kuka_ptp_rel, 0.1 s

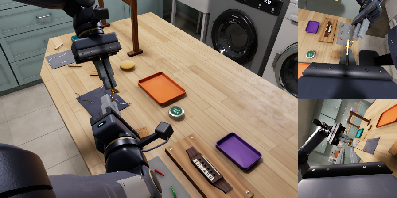R joints 9 46 7 107 93 60 83, 521 4 216, 33 94 -2, 44 -17 -88, 17. L joints -2 45 -1 71 27 72 81, 561 71 213, -9 -71 -70, -99 4 9, 4. Torso joints 519. Camera 357 -374 584, 44 61 -66, 80 -60 -1

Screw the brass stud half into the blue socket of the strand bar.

R: PTP_REL {A1 -0.30, A2 -0.69, A3 -0.36, A4 1.33, A5 2.51, A6 -0.74, A7 -12.01}
L: PTP_REL {A1 -4.78, A2 -2.32, A3 -3.77, A4 2.64, A5 -2.69, A6 -2.98, A7 9.60}
L: GRIP(0.4)
